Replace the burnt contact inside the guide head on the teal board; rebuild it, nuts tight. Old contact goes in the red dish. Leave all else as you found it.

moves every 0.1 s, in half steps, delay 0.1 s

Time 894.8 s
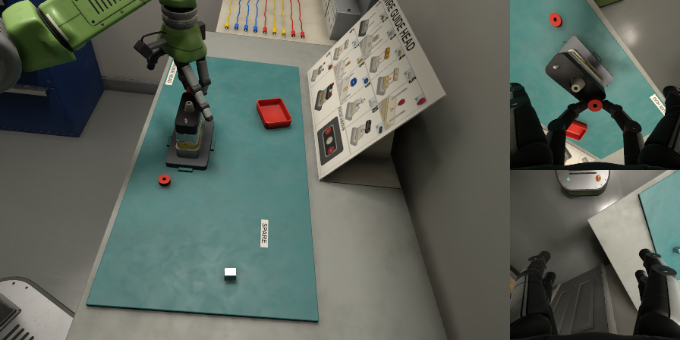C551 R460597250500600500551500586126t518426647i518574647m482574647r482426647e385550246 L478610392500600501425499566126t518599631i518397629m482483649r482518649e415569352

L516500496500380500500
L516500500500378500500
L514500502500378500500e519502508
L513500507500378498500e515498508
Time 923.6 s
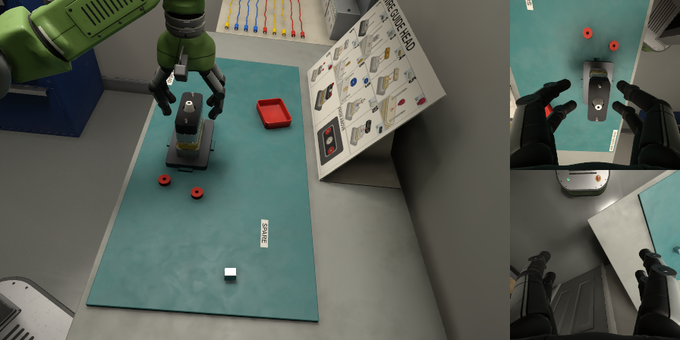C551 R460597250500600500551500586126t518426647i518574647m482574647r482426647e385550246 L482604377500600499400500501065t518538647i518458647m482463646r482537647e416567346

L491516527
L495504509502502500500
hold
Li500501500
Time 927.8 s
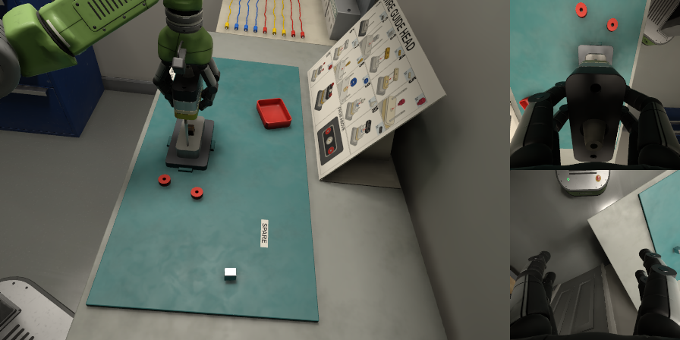C551 R460597250500600500551500586126t518426647i518574647m482574647r482426647e384550246 L481607384499600500400499504036t518525646i518473646m482473646r482525646e416567349

L545498493e537488508
L561516489
L571526488
L575538487
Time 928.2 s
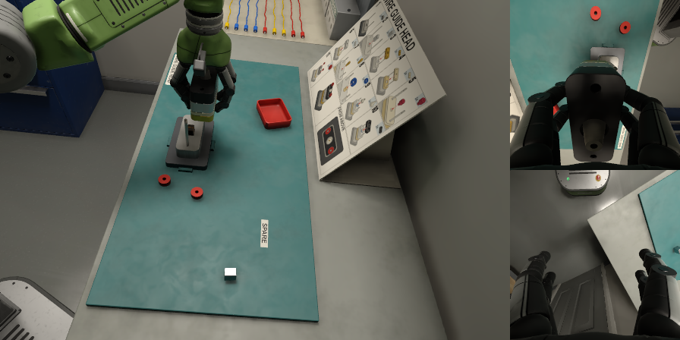C551 R460597250500600500551500586126t518426647i518574647m482574647r482426647e385550246 L490608383499600500400499504036t518525646i518473646m482473646r482525646e423565350

L571546488
L561556487
L551560490
L535562492
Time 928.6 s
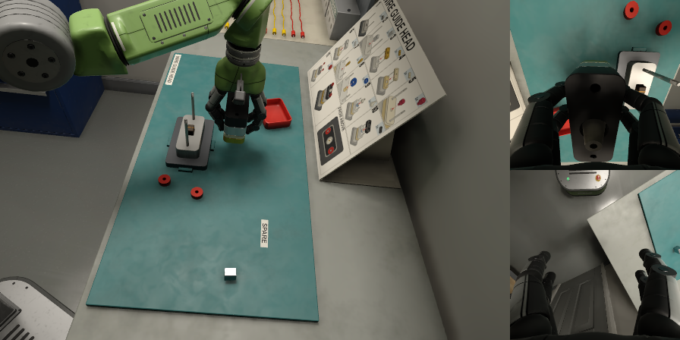C551 R461597250500600500551500586126t518426647i518574647m482574647r482426647e384550246 L506620381498600500400498504036t518525646i518473646m482473646r482525646e435564352

L520558496
L506548497
L500532498
L496516498
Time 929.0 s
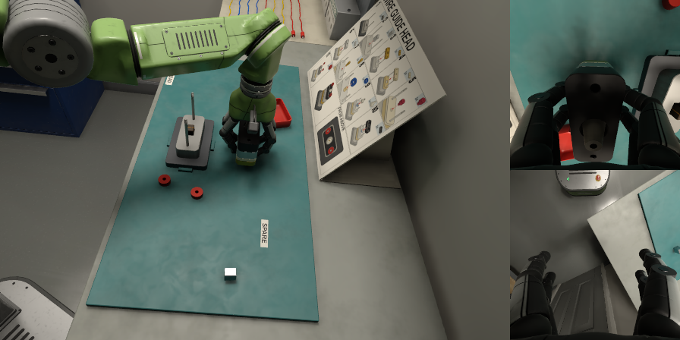C551 R461597250500600500551500586126t518426647i518574647m482574647r482426647e384550246 L512635380498600500400498504036t518525646i518473646m482473646r482525646e440562352

L494508499
hold
L494496499
hold
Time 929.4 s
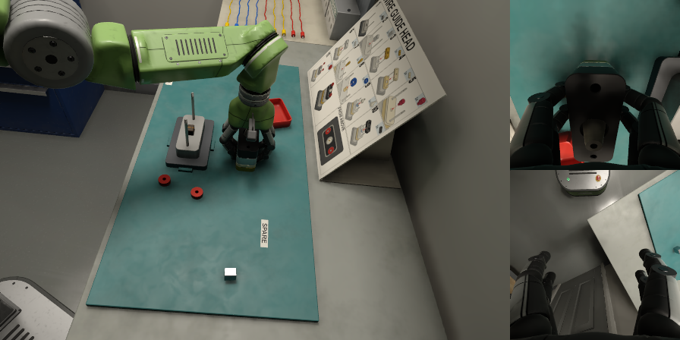C551 R460597250500600500551500586126t518426647i518574647m482574647r482426647e384550246 L512638380499600500400499504036t518525646i518473646m482473646r482525646e440562352

hold
L496502498t500479492i500531488m500531488r500470488
Lt500499500i500501500m500501500r500499500
Lt500501500i500499500m500499500r500500501
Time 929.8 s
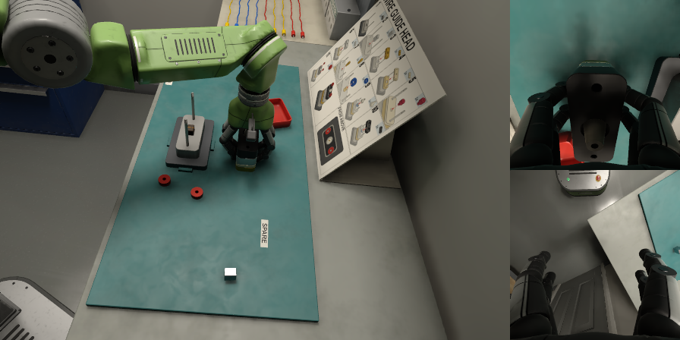C551 R460597250500600500551500586126t518426647i518574647m482574647r482426647e384550246 L512639380500600500400500504037t518526646i518474646m482473646r482526646e440562352

Li500498500m500498500r500501500
Lt500501499i500498500m500499500r500501500
Lt500501500i500498500m500498500r500502500
Lt500508500i500491500m500491500r500509500
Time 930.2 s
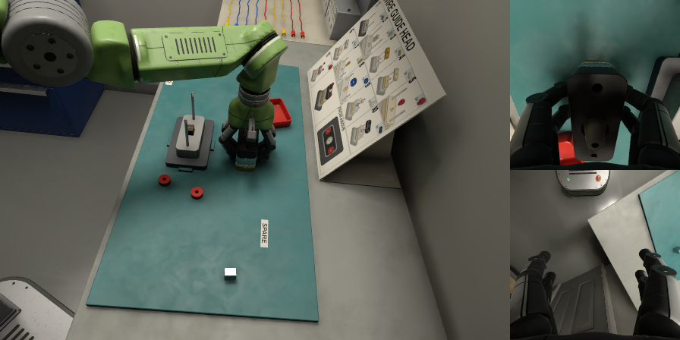C551 R460597250500600500551500586126t518426647i518574647m482574647r482426647e385550246 L512639380500600500400500504041t518529646i518472646m482471646r482528646e441562353

Lt500509500i500489500m500489500r500511500
Lt500507500i500488500m500488500r500512500
Lt500502501i500491501m500491501r500509501
Li500493501r500507501
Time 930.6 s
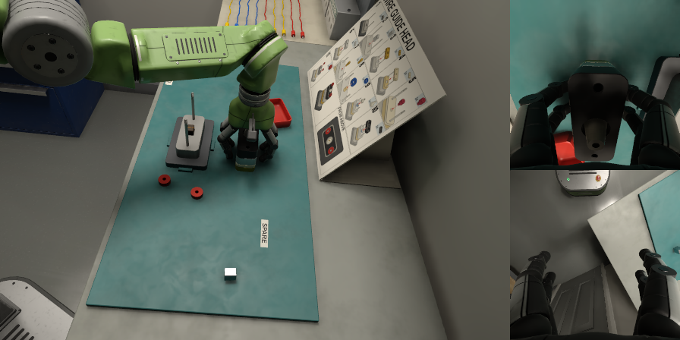C551 R460597250500600500551500586126t518426647i518574647m482574647r482426647e385550246 L512639380500600500400500504059t518538646i518462646m482462646r482537646e441562353

Lt500499500i500496501
Lr500503500
L494502499i500499500m500498500r500502500
Lm500499500r500501500
L494486499i500500501m500500501r500499500
L494460499
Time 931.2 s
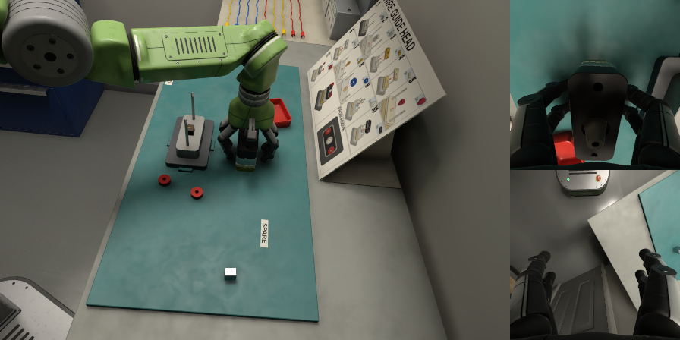C551 R460597250500600500551500586126t518426647i518574647m482574647r482426647e385550246 L512638380500600500400500504061t518537647i518460646m482459647r482541647e441562353

L496428498i500503500m500503500r500497500
L496404498i500504499m500504499r500497500
L484400498r500497500
L464408498
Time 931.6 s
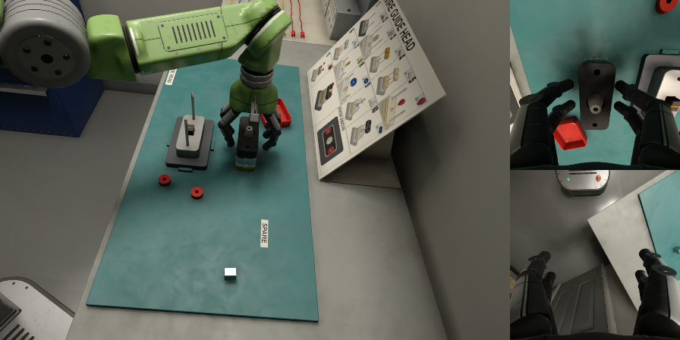C551 R460597250500600500551500586126t518426647i518574647m482574647r482426647e385550246 L512626380500600500400500504059t518537647i518461647m482461647r482539647e439562352

L437424499
L413440500
L399458498498502502500
L393474498
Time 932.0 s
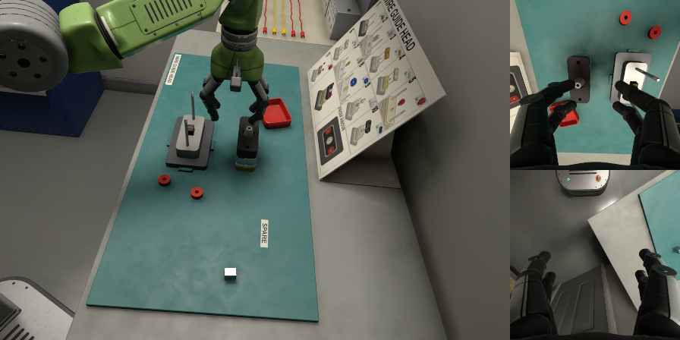C551 R460597250499600500551500586126t518426647i518574647m482574647r482426647e385550246 L501609380501600500400501504058t518537647i518463646m482463646r482537647e431564351

L405490499
L428506500
L456510499
Re502502500 L478508499e485488496
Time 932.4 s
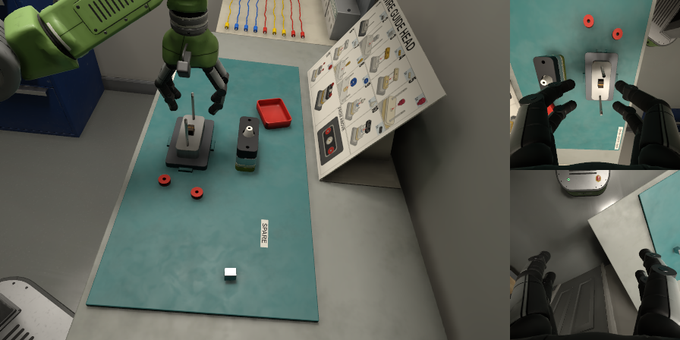C551 R460597250500600500551500586126t518426647i518574647m482574647r482426647e385550246 L482606380501600500400501505058t518537647i518463646m482463646r482537647e416569347

hold
hold
hold
hold
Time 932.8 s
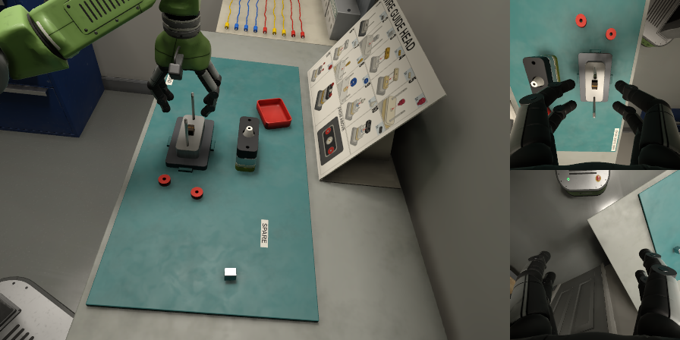C551 R460597250499600500551500586126t518426647i518574647m482574647r482426647e385550246 L480608380500600500400500505058t518537647i518463646m482463646r482537647e414567347

L498514500t500497500i500503500m500503500r500497500
L498532500t500492500i500508500m500508500r500492500
L498548500t500488500i500512500m500512500r500488500
L498556500t500488500i500512500m500512500r500488500
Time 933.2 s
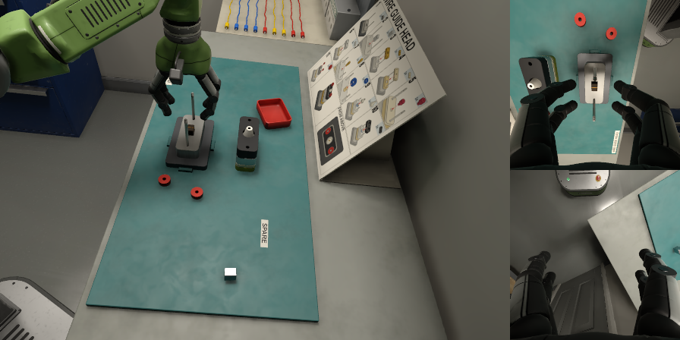C551 R460597250500600500551500586126t518426647i518574647m482574647r482426647e385550246 L480611380499600500400499505052t518533647i518466646m482466646r482534647e414569347

L498560498t500498500i500502500m500503500r500497500
L496556498t500494498i500509498m500509498r500490497
L496544498t500497500i500504500m500504500r500496500
L496530498t500495499i500506499m500506499r500494499
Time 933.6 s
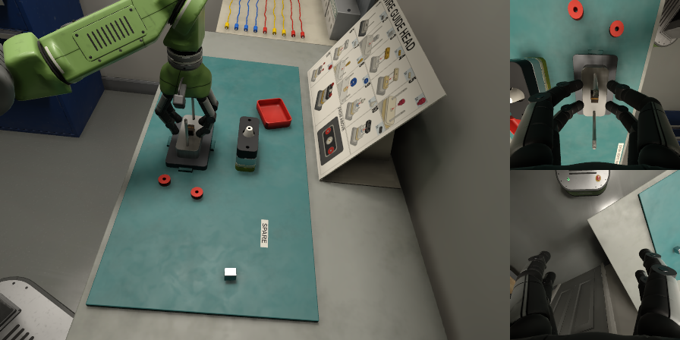C551 R460597250500600500551500586126t518426647i518574647m482574647r482426647e385550246 L480624380499600499400499505032t518524646i518475646m482476646r482524646e413575346

L498516498t500501501i500499501m500499501r500501501
Lt500497499i500504499m500504499r500496499
Lt500501501i500499501m500499501r500502501
hold
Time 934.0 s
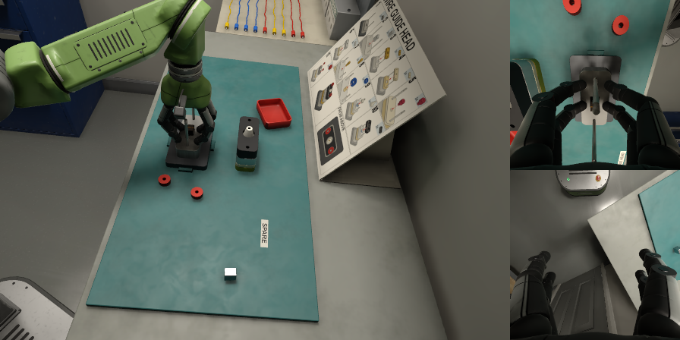C551 R460597250500600500551500586126t518426647i518574647m482574647r482426647e385550246 L480628380499600500400499505023t518519646i518481646m482481646r482519646e412577346

Lm500503501r500497501
Lr500497501
Lm500503501r500497501
Lm500504500r500496500
Lm500505500r500495500
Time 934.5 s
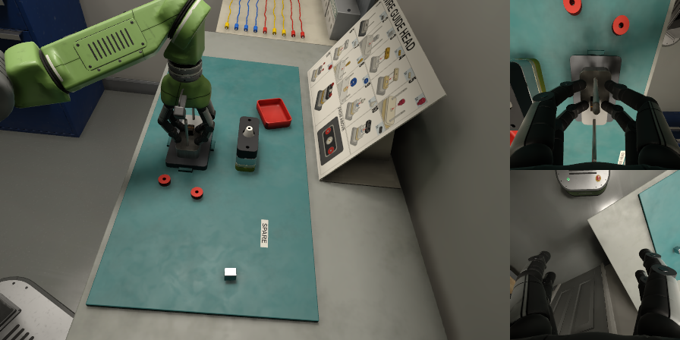C551 R460597250500600500551500586126t518426647i518574647m482574647r482426647e385550246 L480628380500600500400500505026t518521647i518479647m482483647r482518647e412577346

Lm500505499r500495499
Lm500505499r500494499
Lm500506499r500494499
hold
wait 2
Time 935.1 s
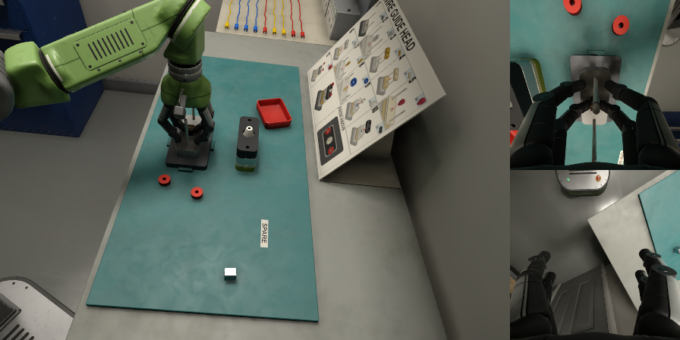C551 R460597250500600500551500586126t518426647i518574647m482574647r482426647e385550246 L480628380500600500400500505026t518521647i518479647m482487648r482513648e412577346

L496486498
L496472500
L498454500
L498440498
L498428498
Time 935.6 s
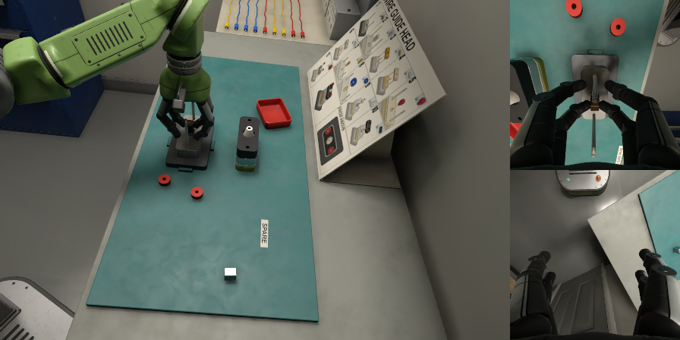C551 R460597250500600500551500586126t518426647i518574647m482574647r482426647e385550246 L480623380500600500400500505026t518521647i518479647m482487648r482514648e412575346

L498424498
L498422500
L498422500
L498432500
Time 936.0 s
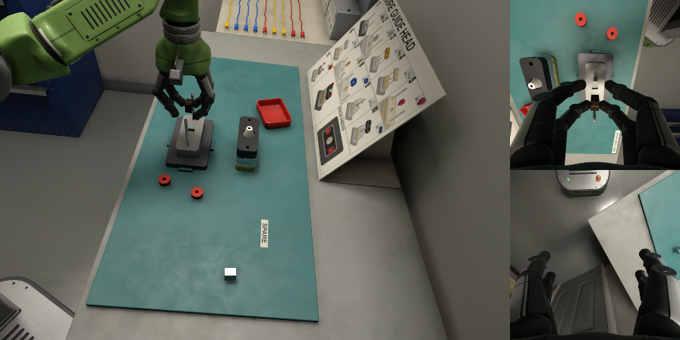C551 R460597250500600500551500586126t518426647i518574647m482574647r482426647e385550246 L480608380500600500400500505026t518521647i518479647m482487648r482514648e414568347

L496448498
L496470498
hold
hold
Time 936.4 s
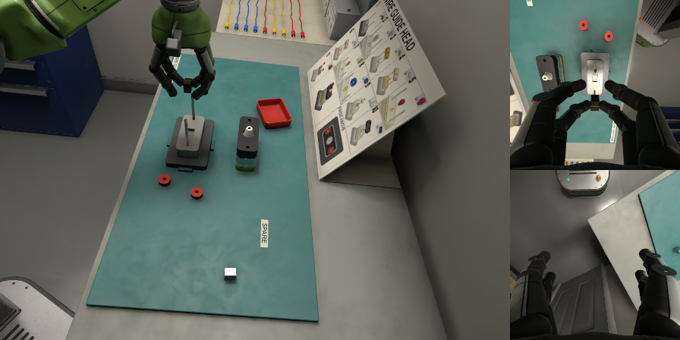C551 R460597250500600500551500586126t518426647i518574647m482574647r482426647e385550246 L480597380500600500400500505026t518521647i518479647m482487648r482514648e415561347

hold
B499502498
B493508492
B485518482
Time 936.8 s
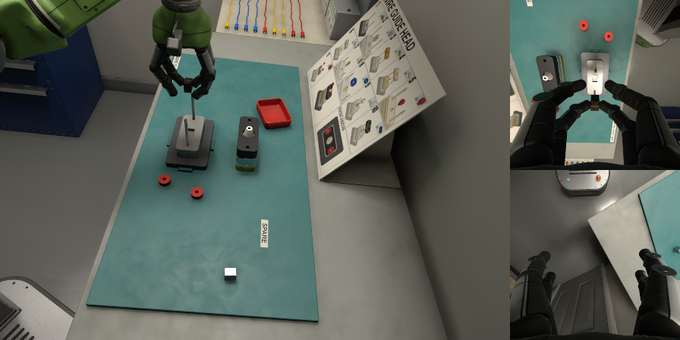C551 R460597250500600500551500586126t518426647i518574647m482574647r482426647e385550246 L480597380500600500400500505026t518521647i518479647m482487648r482514648e415561348

B478527473
B472535465
B466542459
B462548453
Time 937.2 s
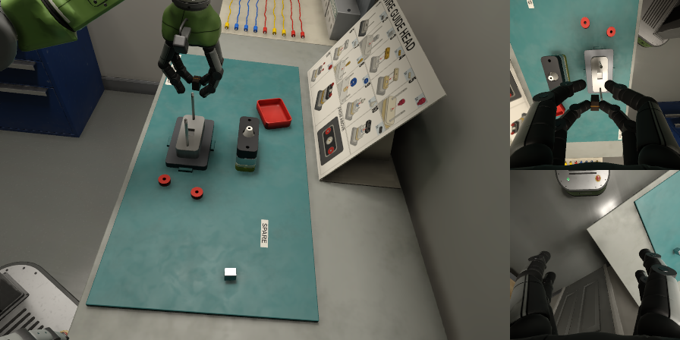C551 R453597254500600500558500581126t518426647i518574647m482574647r482426647e379550256 L484597383500600500401500514026t518521647i518479647m482487648r482514648e417561355

B460552450
B459553448
B459552449
B461550451
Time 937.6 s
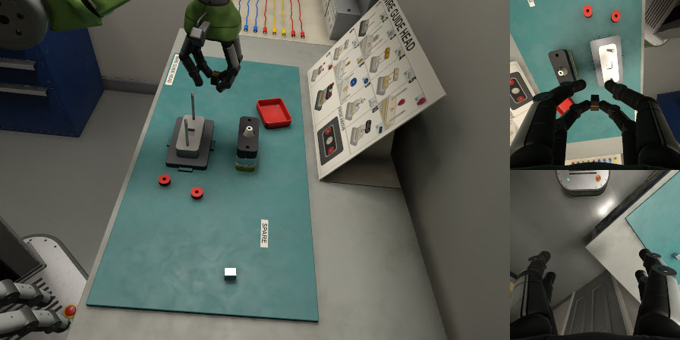C551 R443597266500600500570500572126t518426647i518574647m482574647r482426647e370550277 L493597388500600500404500528026t518521647i518479647m482487648r482514648e422561370

B464546455
B468540460
B474533467
B480524476
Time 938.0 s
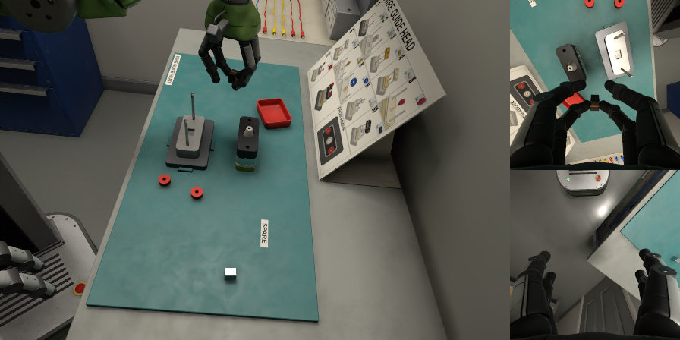C551 R436597276500600500578500562126t518426647i518574647m482574647r482426647e364550297 L501597391499600500408500540026t518521647i518479647m482487648r482514648e428561382

B487515485
hold
hold
hold
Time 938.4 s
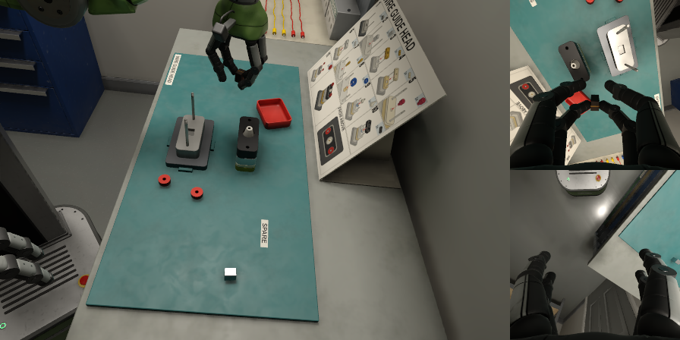C551 R434597280500600500580500559126t518426647i518574647m482574647r482426647e363550305 L503597392499600500410500543026t518521647i518479647m482487648r482514648e431561386

hold
hold
hold
hold
